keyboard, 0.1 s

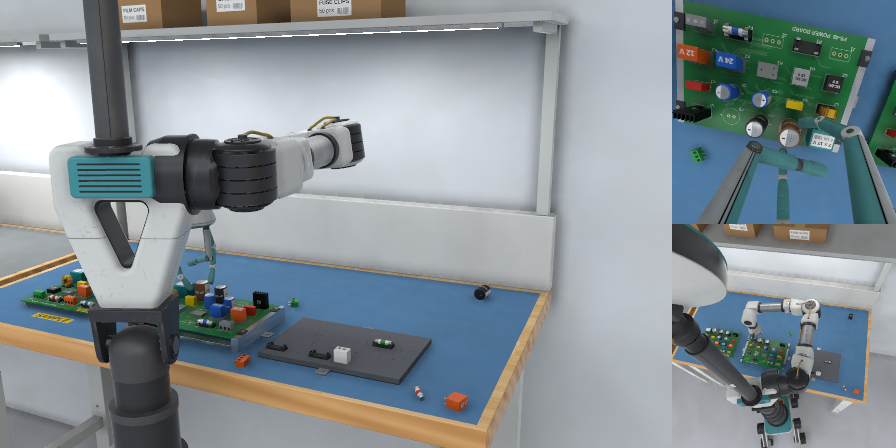R -330 525 1517, 3 100 -1, -72 3 70, 65, tips 0 53 154, 29 14 202, -28 14 202. Base. Camera 599, -1 25 97, 100 2 0

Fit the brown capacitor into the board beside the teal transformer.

> index -3 -1 -2 middle 2 1 -2
